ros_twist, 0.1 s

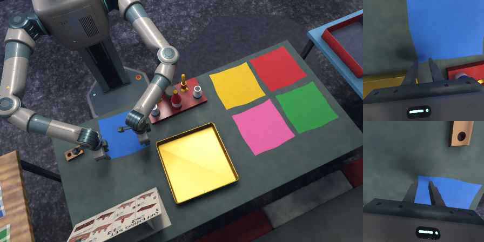R 703 -136 37, 0 0 -100, -100 8 0, 36. L 718 80 47, -1 1 -100, -100 8 1, 36. Base. Camera 1208 123 1274, -38 13 -92, 41 91 -4

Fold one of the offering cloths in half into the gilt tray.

right_twist: {linear: {x: -0.004, y: -0.001, z: -0.019}, angular: {x: 0.00, y: 0.00, z: 0.00}}
right_gripper: {position: 0.036}
left_twist: {linear: {x: 0.000, y: 0.001, z: -0.033}, angular: {x: 0.00, y: 0.00, z: 0.00}}
left_gripper: {position: 0.036}
cmd_vel: {linear: {x: 0.000, y: 0.000}, angular: {z: 0.00}}
